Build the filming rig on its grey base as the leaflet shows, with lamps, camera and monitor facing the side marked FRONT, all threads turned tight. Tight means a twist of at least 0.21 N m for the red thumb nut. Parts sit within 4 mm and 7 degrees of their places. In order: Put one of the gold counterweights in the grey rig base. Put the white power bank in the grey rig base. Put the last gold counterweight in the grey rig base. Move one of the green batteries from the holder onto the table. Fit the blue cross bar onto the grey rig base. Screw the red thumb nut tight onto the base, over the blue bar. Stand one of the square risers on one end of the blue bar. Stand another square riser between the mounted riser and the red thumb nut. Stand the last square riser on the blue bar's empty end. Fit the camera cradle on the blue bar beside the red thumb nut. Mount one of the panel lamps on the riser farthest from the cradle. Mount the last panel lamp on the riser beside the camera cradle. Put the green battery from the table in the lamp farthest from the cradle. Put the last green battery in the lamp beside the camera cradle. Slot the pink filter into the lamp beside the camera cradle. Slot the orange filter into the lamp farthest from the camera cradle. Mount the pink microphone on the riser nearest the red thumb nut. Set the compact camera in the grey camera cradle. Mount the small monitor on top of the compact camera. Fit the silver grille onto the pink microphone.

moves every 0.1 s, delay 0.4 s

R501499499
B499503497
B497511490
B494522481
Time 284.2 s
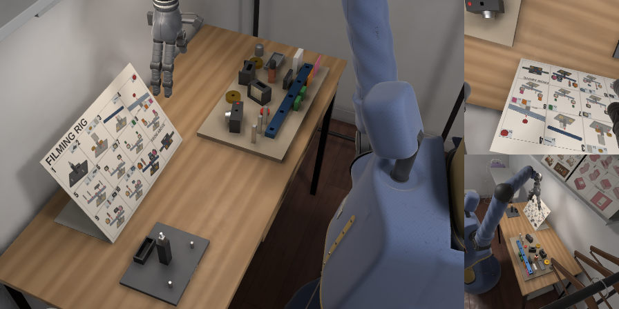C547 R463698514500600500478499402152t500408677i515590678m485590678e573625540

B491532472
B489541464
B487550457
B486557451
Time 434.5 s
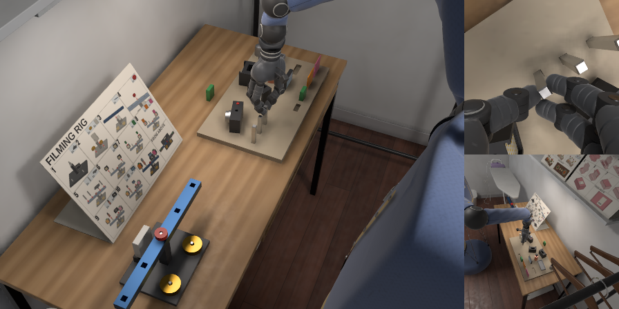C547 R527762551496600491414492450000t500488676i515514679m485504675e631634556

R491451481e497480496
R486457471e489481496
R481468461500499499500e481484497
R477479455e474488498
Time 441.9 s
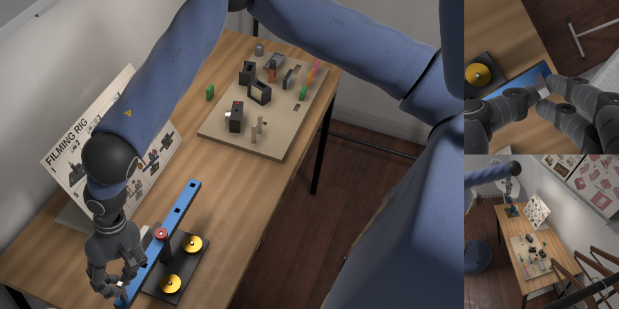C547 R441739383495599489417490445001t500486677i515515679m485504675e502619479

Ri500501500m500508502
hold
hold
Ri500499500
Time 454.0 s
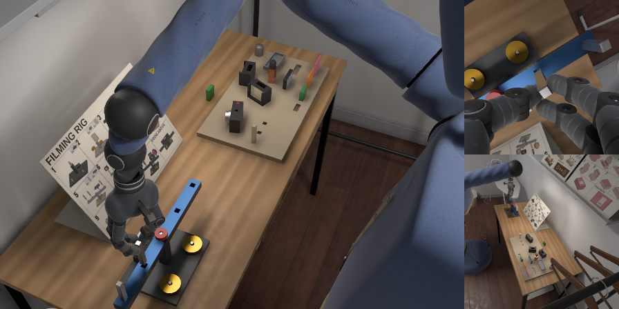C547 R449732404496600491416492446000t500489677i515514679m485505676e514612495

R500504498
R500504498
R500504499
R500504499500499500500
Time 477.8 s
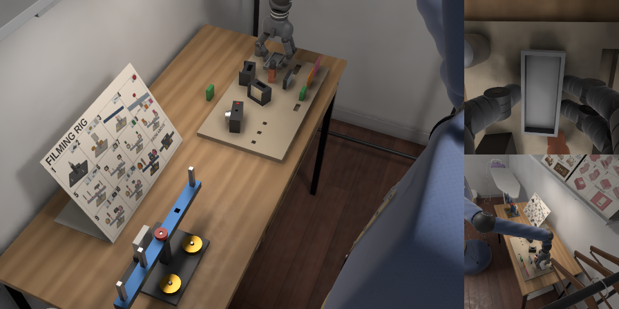C547 R540773624498600501589502454040t500468677i515530678m485531678e621647557

hold
hold
R500493498
R500486498
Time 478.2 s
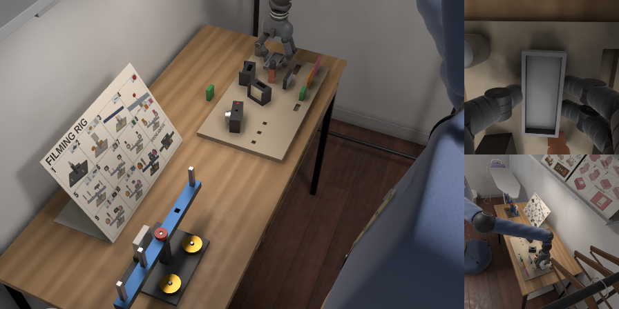C547 R540773624498600501589502454038t500470676i515530678m485531678e621647557

R501478499
R501471499
R500460498
R499450496
R497446491
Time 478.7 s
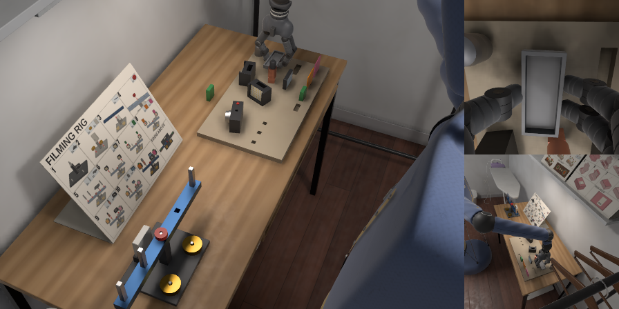C547 R540768624498600501589503454038t500469676i515530678m485531678e622644557

R494448484
R489455473e500481497
R486464463e500483497
R483475455499499499500e497483497
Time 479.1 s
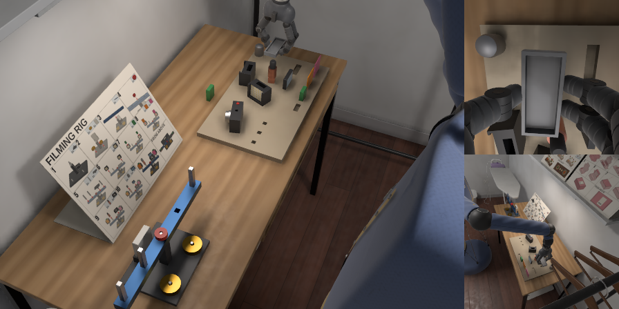C547 R539749623497600502589503454038t500469676i515530678m485531678e626636556

R481485450e495484497
R480492448e494489498
R480495448499499500500e493495499
R479495448e490498500
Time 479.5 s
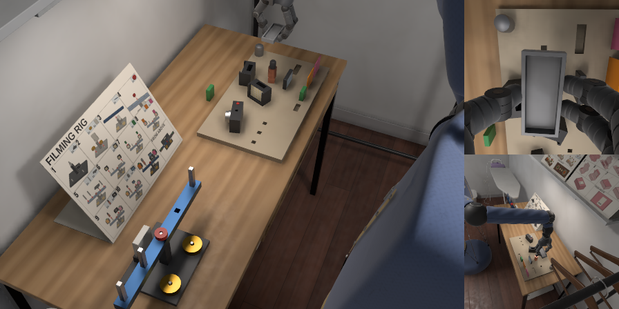C547 R534734611497600502589503454038t500469676i515530678m485530678e629627555

R480496447499499500500e489498500
R479496447e486495499
R479495447499499500500e482487497
R480495447e480485496
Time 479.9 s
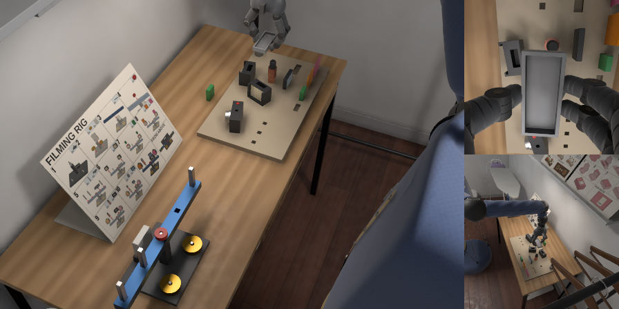C547 R525731589498600502589503455038t500469676i515530678m485530678e628622554

R480494448499499500500e480490497
R480496448e479496498
R480496448499499500500e476498498
R480496448e475497497
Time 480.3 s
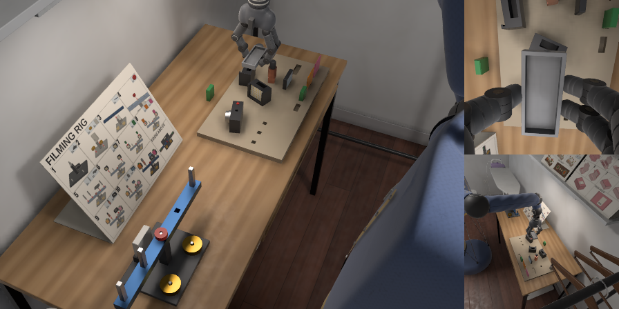C547 R516729567498600502590502456038t500469676i515530678m485530678e622616552

R480495448499499500500e473496496
R480495448e472497496
R480495448499499500500e470497495
R480495448e467487490
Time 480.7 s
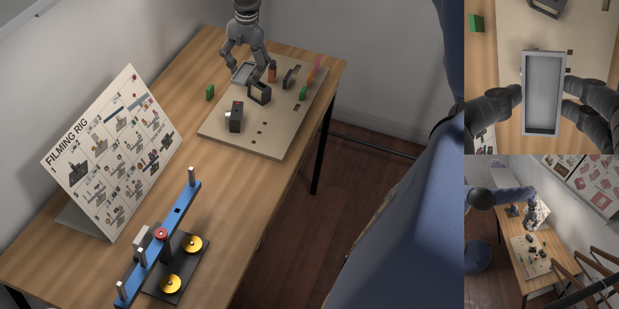C547 R506728541499600502590502457038t500469676i515530678m485530678e612613551

R480495448499499500500e466480486
R480494448e465484486
R480495448499499500500e465493488
R480495449e465497488
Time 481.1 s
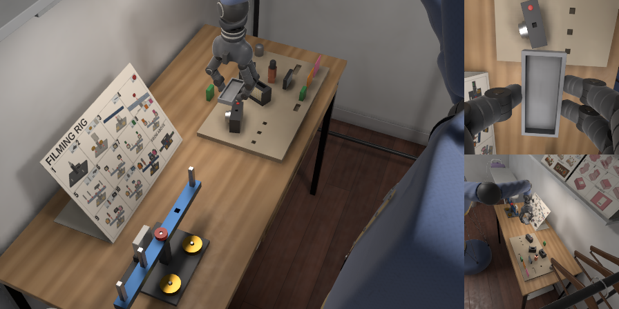C547 R497727519499600501591501458038t500469676i515530678m485530678e598609547

R480495449499499500500e465498487
R480495449499499500500e464498485
R480495449499499500500e463498483
R481496449e463499482
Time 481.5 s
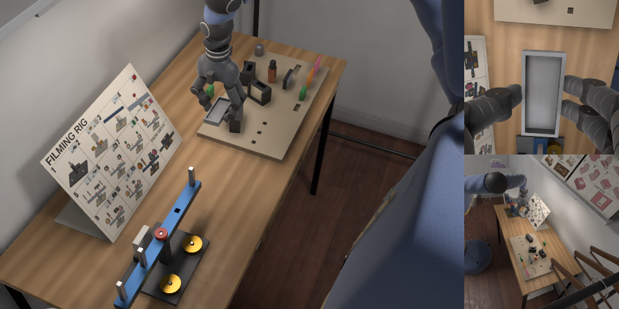C547 R488725497499600501592501460038t500469676i515530678m485530678e581603541

R480496448499499500500e462499480
R480496449e462500478
R480498449500499500500e462501477
R481508451e461507477
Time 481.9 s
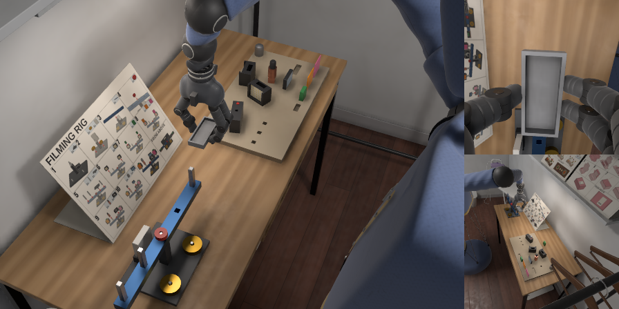C547 R480723477500600500592501461038t500469676i515530678m485530678e564601532

R483518455e462514479
R487530466e467523486
R492536477e475527493
R497531488e485523498
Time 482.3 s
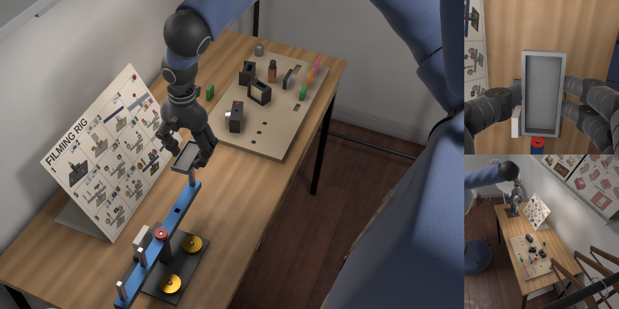C547 R471723455500600500592500462038t500469676i515530678m485530678e545601521

R500520496
R500508499
R500502498
hold
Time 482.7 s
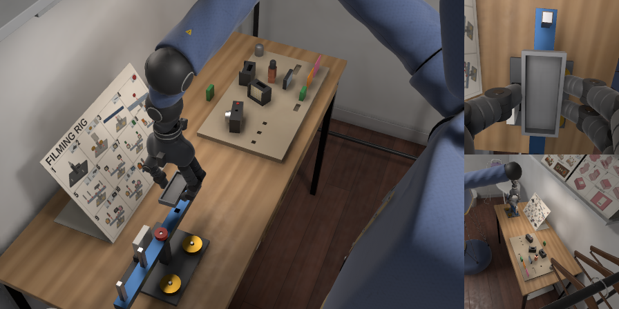C547 R466737442500600500593500462038t500469676i515530678m485530678e533610515

hold
hold
R501500499501501501500
R501501499501502502500
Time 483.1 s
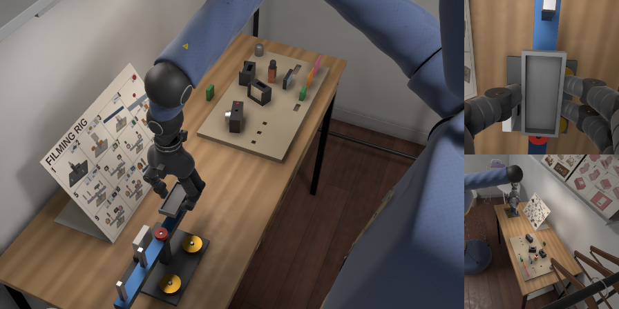C547 R466741442500600500593500462038t500469676i515530678m485530678e532612516

R500502498501502502500
R500503498
R500504498
R500505499
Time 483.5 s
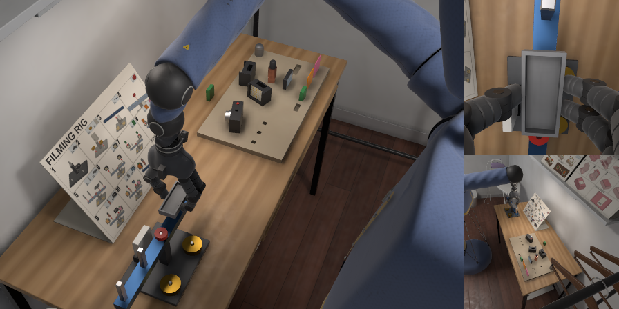C547 R466742442498600501592502460038t500469676i515530678m485530678e533612516

R500505499
R501504499
R501504499
R500504499
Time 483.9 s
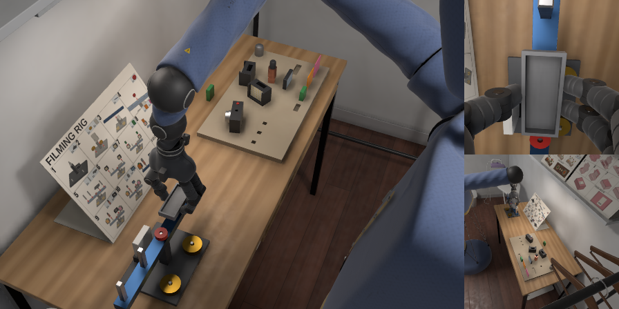C547 R466744442498600501592503460038t500469676i515530678m485530678e532614516

R500504498
R500504498
R500505498
R500504499
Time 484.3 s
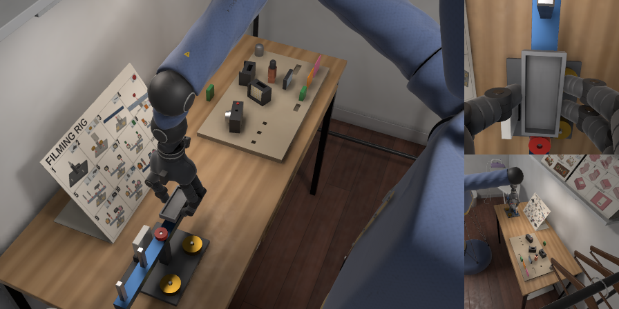C547 R466746442498600501592503460038t500469676i515530678m485530678e531615516

R500502499
R500499498
hold
hold
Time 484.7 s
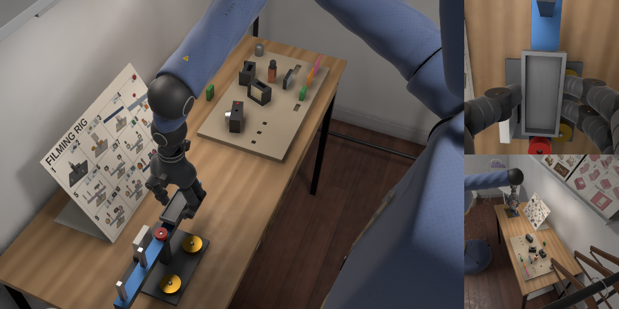C547 R466748442498600501592503460038t500470676i515530678m485531678e531617516

hold
hold
hold
Rt500510498i500491498m500491498
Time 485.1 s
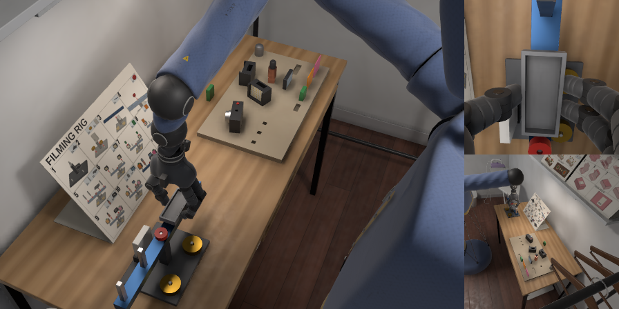C547 R466748442498600501592503460038t500469676i515530678m485530678e531617516

Rt500501500i500499500m500499500
Rt500499500i500501500m500501500
Rt500498500i500503500m500503500
Rt500497500i500504500m500504500
Rt500495500i500505500m500505500
R501499499
Rt500497500m500502500
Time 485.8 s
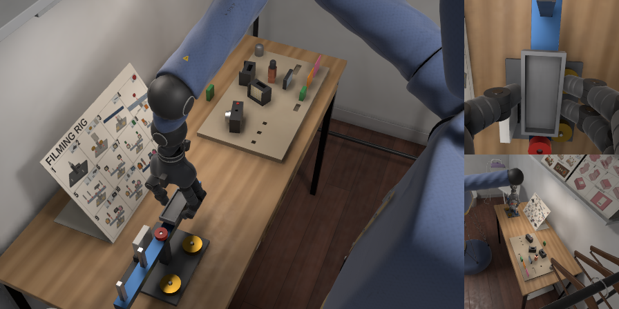C547 R466748441498600501592503460042t500467676i515531678m485532678e531617516

hold
Rt500499500
hold
hold
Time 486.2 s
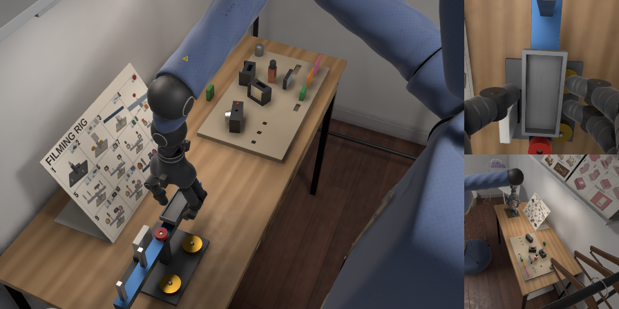C547 R466748442498600501592503460051t500463676i515536678m485537678e531617516

R500491499
R500482499t500503500i500497500m500497500
R502469502500501500500t500505499i500496499m500496499
R504459508500503500500t500502500i500498500m500498500
R509459521500507500500t500506499i500495499m500495499e528476512
R515469533500510499500t500499500i500500501m500500501e535481519
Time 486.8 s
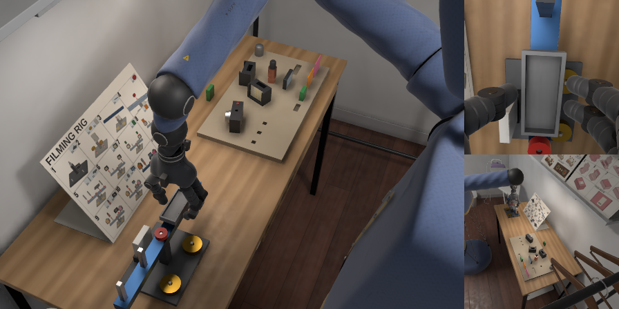C547 R466746442497600501592503460053t500462676i515537678m485537678e532615516

R517484540500514499500i500501500
R518497542500517499500t500497501
R518505540500518499500i500501500m500501500
R517507538500518499500
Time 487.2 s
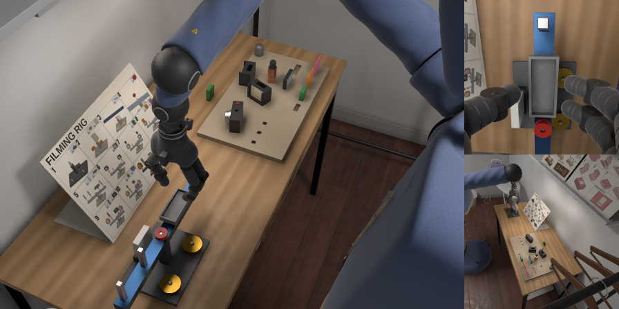C547 R469730449497600502588503453043t500467676i515533678m485533678e544604522

R516507536501518499500e528509520
R516506536501518500500e529508518
R516506537501518500500e530510518
R517508538500519500500e531512518
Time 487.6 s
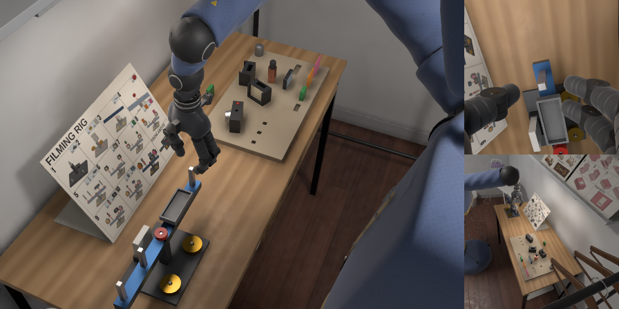C547 R478730470499600501571502430048t500464677i515534678m485534678e559608533

R516507537500519500500e531511517
R516507537500518500500e529512515
R516507536500518499500e527512513
R516507536500518499500e527512512
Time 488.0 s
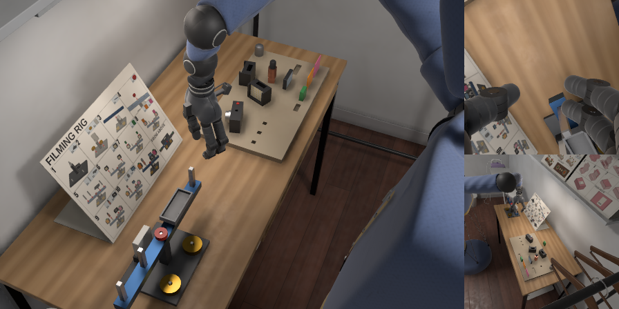C547 R484733485499600501552502414048t500464677i515534678m485534678e572612541

R516507537501518500500e529512512
R516507537501518500500e528512511
R516507537500519500500e528512510
R516507536500519500500
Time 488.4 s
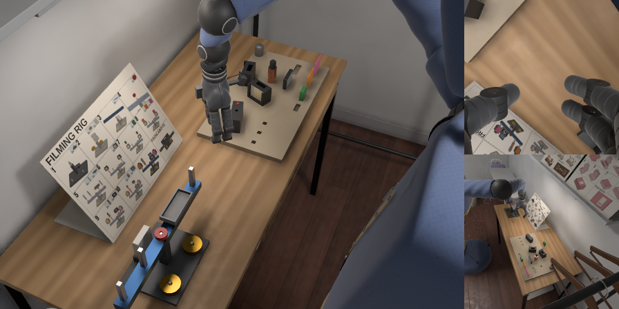C547 R492737502500600501525500403048t500464677i515534678m485534678e585616547

R516507536501518500500
R516507537501518500500
R517506537501518500500e525510506
R517506537500518500500e524509505
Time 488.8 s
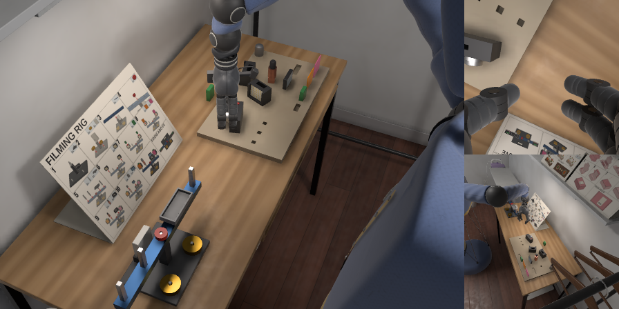C547 R500741521500600500493500400048t500464677i515534678m485534678e598621551

R516507537500519500500e523511505
R516507537501519500500e520511504
R517507539501518500500e521512504
R517507540501517500500e518510503
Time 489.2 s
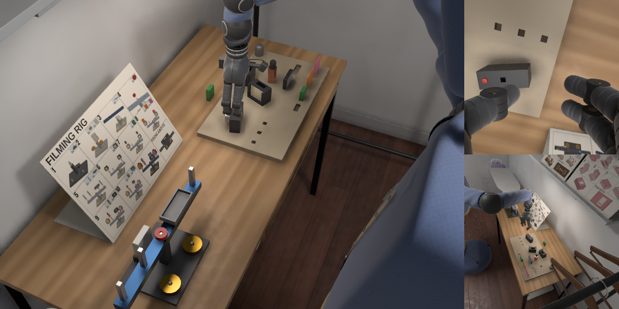C547 R506744536500600500469500405048t500464677i515534678m485534678e609625554

R519509543501516500500e519512503
R520509545501514500500e516511502
R520511545501509500500e514511502
R517511540501505500500e510510502
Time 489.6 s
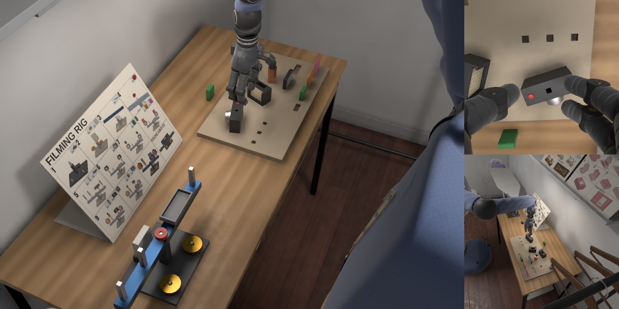C547 R514748554500600499444500417048t500464677i515534678m485534678e618629555

R513511528501503500500e505510502
R507509515e502507501
R502504505
hold
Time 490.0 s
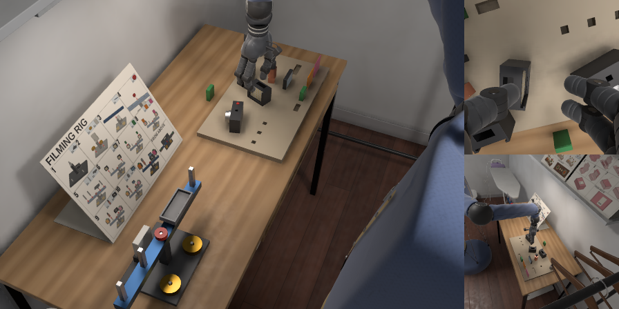C547 R523754576500600499430500429048t500464677i515534678m485534678e624634556

hold
hold
R500503499
R500509499
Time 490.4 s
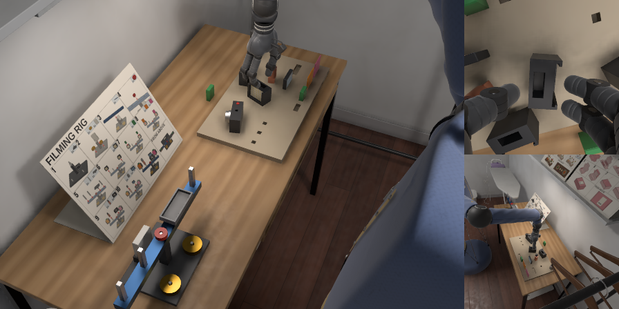C547 R525757581500600500429500430048t500464677i515534678m485534678e625635556

R500516498
R501521498
R501518498
R500512498
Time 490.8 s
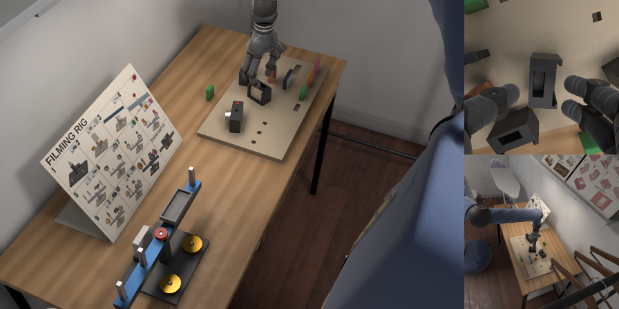C547 R525759581500600500429500430048t500464677i515534678m485534678e625636556

R500504498
hold
Rt500505500i500496500m500495500
Rt500512500i500488500m500487500
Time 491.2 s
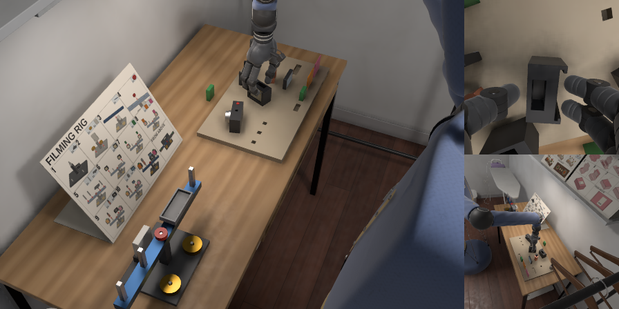C547 R525767580500600500429500430048t500464677i515534678m485534678e623640557

Rt500512500i500488500
R500499499t500503499i500498499m500498499
Rt500507497i500495498m500495498
Rt500515494i500490496m500489496
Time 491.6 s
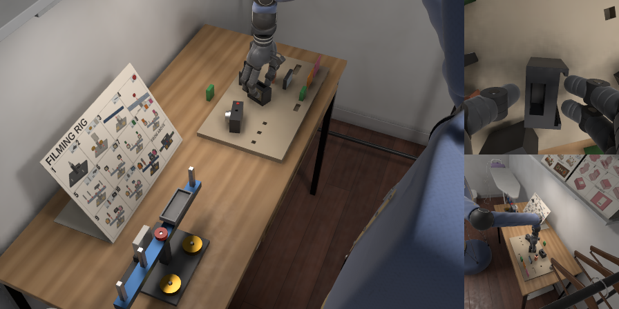C547 R525768580500600500429500430043t500467677i515532678m485532678e623640557

Rt500519493i500486496m500486495
Rt500517494
Rt500518494i500486496m500485495
hold
